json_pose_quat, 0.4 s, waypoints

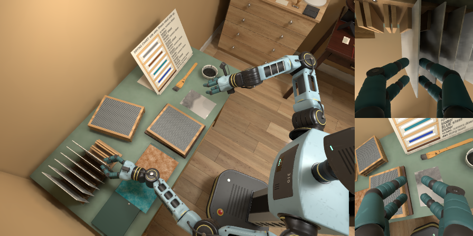R 503 -300 1051, 67 -5 -74, -38 -88 -28, 24, tips 18 -20 131, 19 20 131, -19 20 131, -19 -20 131. L 812 203 929, 99 9 -9, -9 100 0, 15, tips 18 16 131, 19 -16 131, -19 -16 131, -19 16 131. Base. Camera 465 309 1853, 13 -43 -89, -93 -37 4
{"right": {"position": [0.503, -0.300, 1.051], "rotation": [0.065, -0.902, 0.237, -0.354], "gripper": 0.024, "thumb": [0.018, -0.020, 0.131], "index": [0.019, 0.020, 0.131], "middle": [-0.019, 0.020, 0.131], "ring": [-0.019, -0.020, 0.131]}, "left": {"position": [0.812, 0.203, 0.929], "rotation": [0.674, -0.033, 0.738, 0.030], "gripper": 0.015, "thumb": [0.018, 0.016, 0.131], "index": [0.019, -0.016, 0.131], "middle": [-0.019, -0.016, 0.131], "ring": [-0.019, 0.016, 0.131]}, "base": [0.000, 0.000, 0.000]}

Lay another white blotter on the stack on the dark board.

{"right": {"rotation": [0.064, -0.902, 0.237, -0.354]}, "left": {"position": [0.812, 0.202, 0.929], "rotation": [0.673, -0.032, 0.739, 0.030], "gripper": 0.005, "thumb": [0.018, 0.011, 0.131], "index": [0.019, -0.010, 0.131], "middle": [-0.019, -0.010, 0.131], "ring": [-0.019, 0.012, 0.131]}}
